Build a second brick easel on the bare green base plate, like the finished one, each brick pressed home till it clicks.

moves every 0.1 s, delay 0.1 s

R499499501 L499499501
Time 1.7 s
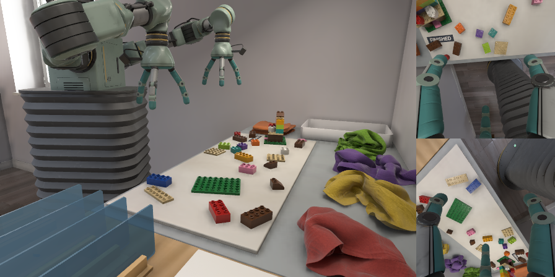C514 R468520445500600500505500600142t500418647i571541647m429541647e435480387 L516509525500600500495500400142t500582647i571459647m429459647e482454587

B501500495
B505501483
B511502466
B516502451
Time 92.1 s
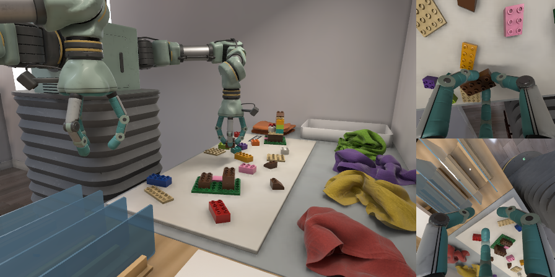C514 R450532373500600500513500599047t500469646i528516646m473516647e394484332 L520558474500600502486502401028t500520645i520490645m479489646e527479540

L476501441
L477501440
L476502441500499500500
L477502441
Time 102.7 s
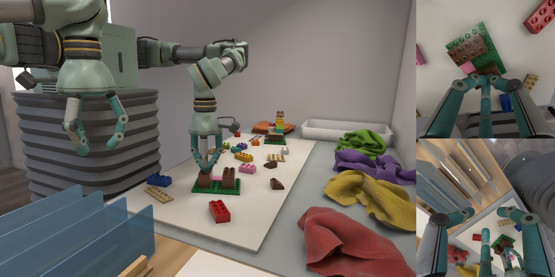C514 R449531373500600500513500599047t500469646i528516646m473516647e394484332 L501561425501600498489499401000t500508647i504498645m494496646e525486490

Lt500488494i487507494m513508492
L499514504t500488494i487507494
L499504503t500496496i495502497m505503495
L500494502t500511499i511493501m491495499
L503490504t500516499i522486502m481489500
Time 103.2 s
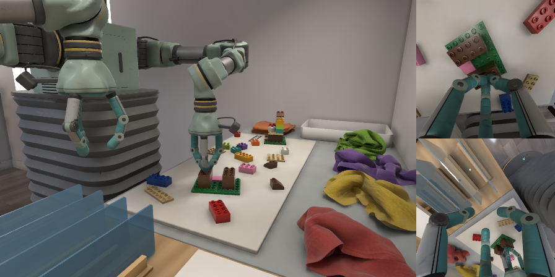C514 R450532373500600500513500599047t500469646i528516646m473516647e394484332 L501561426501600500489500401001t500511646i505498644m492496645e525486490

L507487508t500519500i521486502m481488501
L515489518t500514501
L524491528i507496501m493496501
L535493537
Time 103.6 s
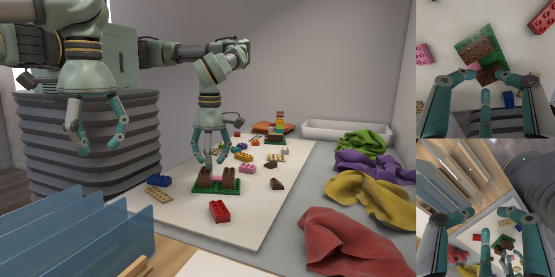C514 R449531373500600500513500599047t500469646i528516646m473516647e394484332 L506558430500600500489500401044t500530647i526485646m474485646e526483496

L541494543500501500500
L544496546
L544497546
L545498546500501500500
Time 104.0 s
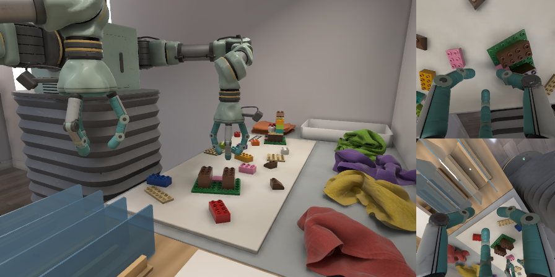C514 R450532373500600500513500599047t500469646i528516646m473516647e394484332 L522556446500600500488500401046t500531647i527485647m473485647e529480514

L545499546
L545501547
L544502547
L544503547500501500500
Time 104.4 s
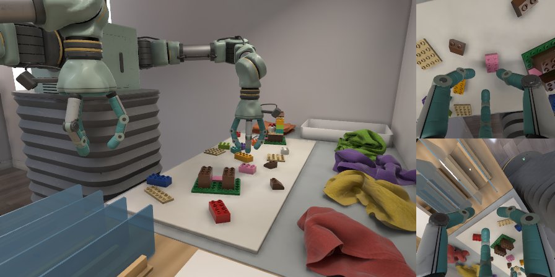C514 R450532373500600500513500599047t500469646i528516646m473516647e394484332 L538557463500600500487500401046t500531647i527485647m473485647e529479530

L544504546
L545506546
L544507546500501499500
L544508546
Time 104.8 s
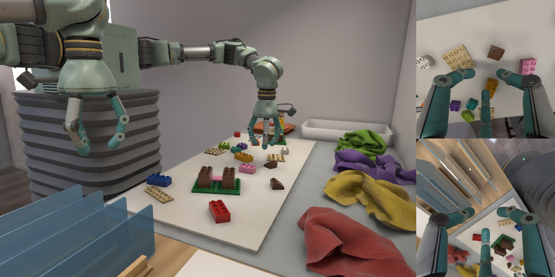C514 R450532373500600500513500599047t500469646i528516646m473516647e394484332 L555559479500600500486500401046t500531647i527485647m473485647e527480541

L543509545
L540509542
L535509537500501500500
L529508531
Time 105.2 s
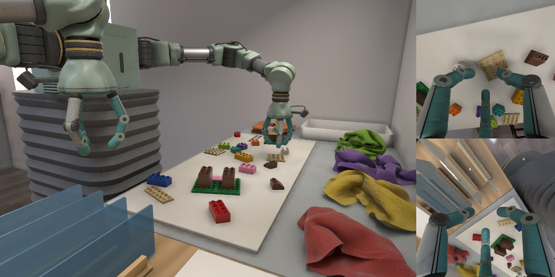C514 R450531373500600500513500599047t500469646i528516646m473516647e394484332 L570563495500600500485499401046t500531647i527485647m473485647e525482546

L523506524
L515504517
L509502510
L504500505
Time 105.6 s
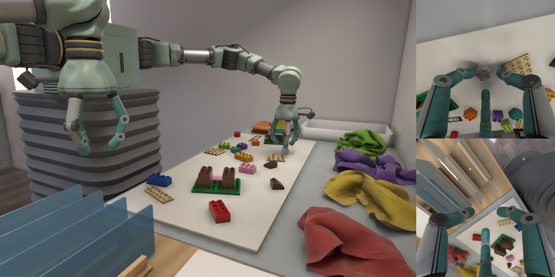C514 R450531373500600500513500599047t500469646i528516646m473516647e394484332 L577565502500600499485499401046t500531647i527485647m473485647e525484546

hold
hold
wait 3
L498499499
hold
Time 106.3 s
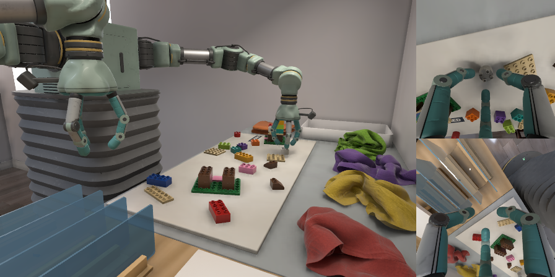C514 R450531373500600500513500599047t500469646i528516646m473516647e394484332 L577565502500600500485500401046t500531647i527485647m473485647e525484546

hold
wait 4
L499501500
L499504500
L498508501501500499500
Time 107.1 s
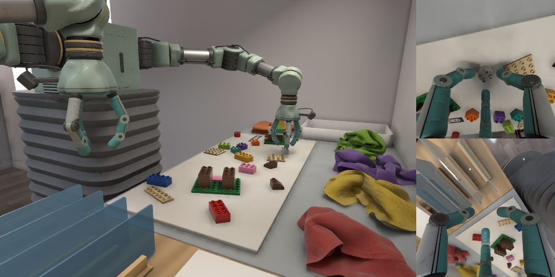C514 R450531373500600500513500599047t500469646i528516646m473516647e394484332 L577566502500600500485500401046t500531647i527485647m473485647e526485546

L498511501
L498511501
L499508501
L499504500
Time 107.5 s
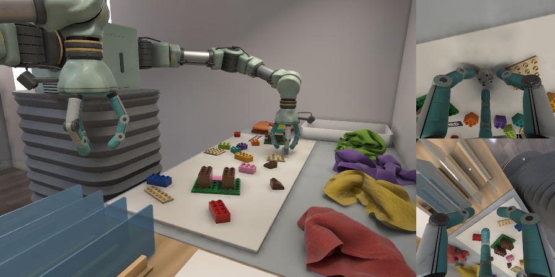C514 R450531373500600500513500599047t500469646i528516646m473516647e394484332 L577570502500600501485501401046t500531647i527485647m473485647e526487545

L499501500
hold
hold
Lt500495500i496502500m504502500
Lt500487500i489506500m511506500
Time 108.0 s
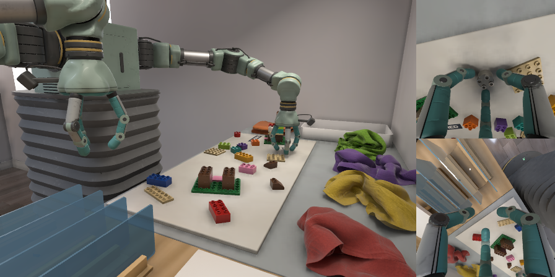C514 R450531373500600500513500599047t500469646i528516646m473516647e394484332 L577571502501600500485501401046t500531647i527485647m473485647e526487545

hold
Lt500493498i491505497m508505497
Lt500487493i482510490m517510490
Lt500481490i476514485m524514485
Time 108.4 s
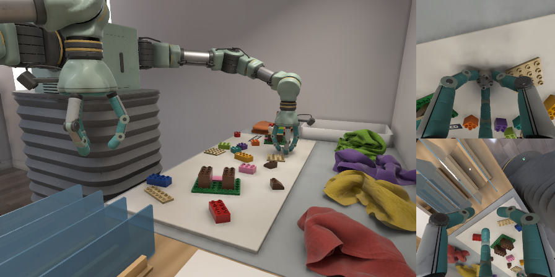C514 R450531373500600500513500599047t500469646i528516646m473516647e394484332 L577571502501600500485501401028t500521647i519489647m481489647e526487545

Lt500481490i476514485
L497496499t500478488i473516482m528515482
L495492497i472516481m528516482
L490488491500501500500t500478488m528516481
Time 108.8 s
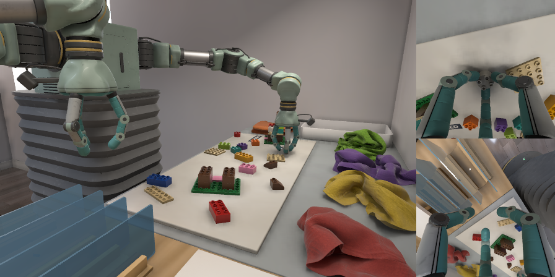C514 R450532373500600500513500599047t500469646i528516646m473516647e394484332 L577570502501600500485501401025t500520646i518490646m482489646e526487545

L484487485500502500500
L479489480500503500500
L477492478500503501500
L479496480500503501500
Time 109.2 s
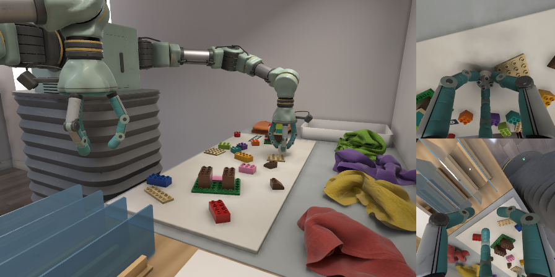C514 R450531373500600500513500599047t500469646i528516646m473516647e394484332 L571567496501600501482501402025t500520646i518490646m482489646e526484545

L482499483
L487501489499502500500
L492501493
L496500497
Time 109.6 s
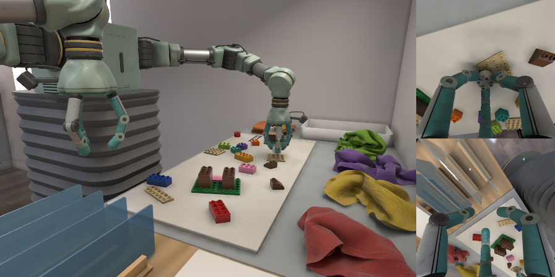C514 R450532373500600500513500599047t500469646i528516646m473516647e394484332 L565567490500600500479500402025t500520646i518490646m482489646e526484544

hold
hold
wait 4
L499500500501500499500
L498501500501499498500
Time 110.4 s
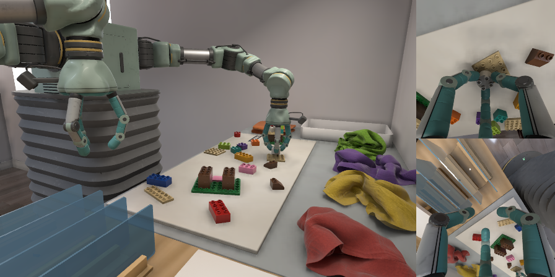C514 R450532373500600500513500599047t500469646i528516646m473516647e394484332 L565567490500600500479500402025t500520646i518490646m482489646e526485544

L498502500
L498501500500500498500
L499502501
L499502501
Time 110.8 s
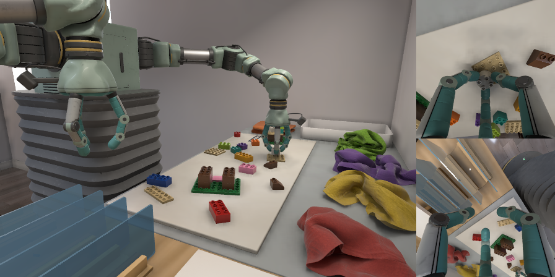C514 R450532373500600500513500599047t500469646i528516646m473516647e394484332 L565568489502600501479501402025t500520646i518490646m482489646e526485544

L499504501
L499504501i471516480m528517481
L499505501
L499508501
